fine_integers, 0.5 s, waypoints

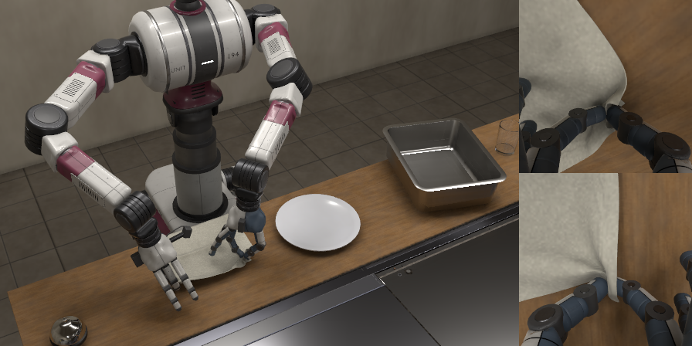R 636 -314 31, 16 24 -96, 99 0 17, 0, tips 0 -6 144, 23 78 145, 0 8 149, -23 78 145. L 619 -114 24, 7 -14 -99, 70 71 -5, 0, tips 0 10 143, 23 -78 145, 0 -6 144, -23 -78 145. Camera 1728 -638 1231, -70 36 -61, 47 89 -1
63575,-31382,3124,-21363,-21851,-4499,0,0,-572,14432,2303,7788,14494,0,801,14915,-2303,7787,14505,61925,-11395,2371,11470,27989,-1525,0,0,974,14347,2303,-7787,14497,0,-649,14439,-2303,-7794,14487

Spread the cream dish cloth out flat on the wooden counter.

63571,-31379,3131,-21364,-21853,-4504,0,0,1919,12897,2303,7848,14449,0,-3476,11817,-2303,7780,14511,61671,-11476,2070,11487,28103,-1862,0,0,-1211,13131,2303,-7793,14491,0,2454,12419,-2303,-7764,14500
